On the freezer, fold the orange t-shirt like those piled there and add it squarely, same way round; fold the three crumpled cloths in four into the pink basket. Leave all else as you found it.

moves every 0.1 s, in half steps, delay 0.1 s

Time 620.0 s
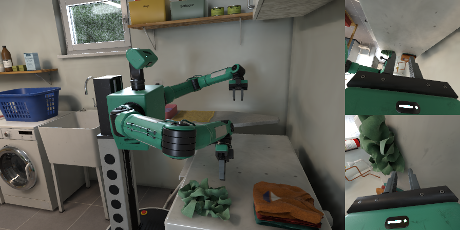C515 R540628462484577438524564573028e499565419 L592575593482571431597500475033e538562694

R497520492479494510500e538478533
R496522490482496510500e535482533
R496512487487498507500e520482520
R494504483e503482506
R493500479e493478499
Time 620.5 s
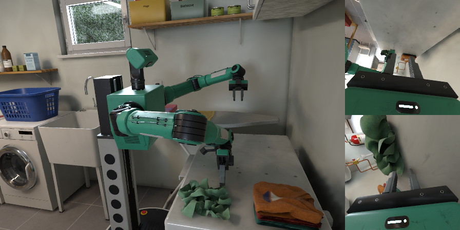C515 R540632459480564426516577562028e508559427 L592575593482570431597500475033e538562694

R492498477e490476496
R492498477e490480496
R494500480e490486493
R496500487e496492499
hold
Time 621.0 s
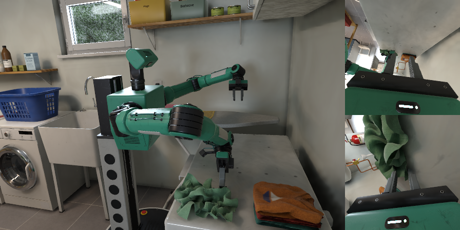C515 R538632454480564426516577562028e505553426 L592575593482570431597500475033e538562694

hold
hold
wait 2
R499502499500498500492
R501504499500498500484
R501506501
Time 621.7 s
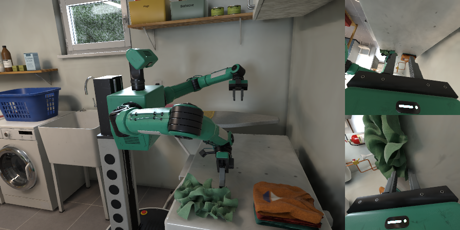C515 R538632454481564426516577562022e505553426 L592575593482570431597500475033e538562694

R500506503500500500495
R499506504
R499506504
hold
R499500501
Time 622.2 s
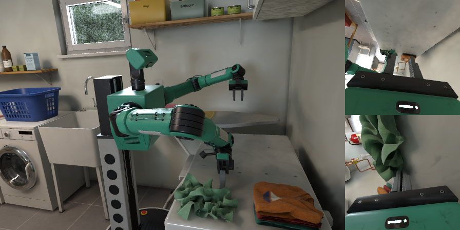C515 R539634454481564426515577562003e506554427 L592575593482570431597500475033e538562694

R500498500501502499495
hold
R497500500
R497500500
hold
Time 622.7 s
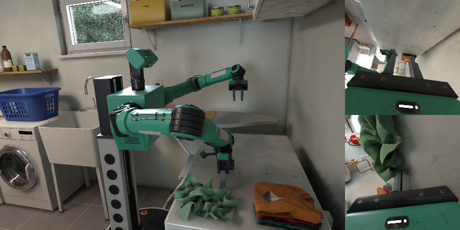C515 R539635455481565426516576563002e506554427 L592575593482570431597500475033e538562694

hold
R501480507e508476514
R507462516e513454524
R510450521e511452525
R508452520e506464517
R510448518503500500500e503450523
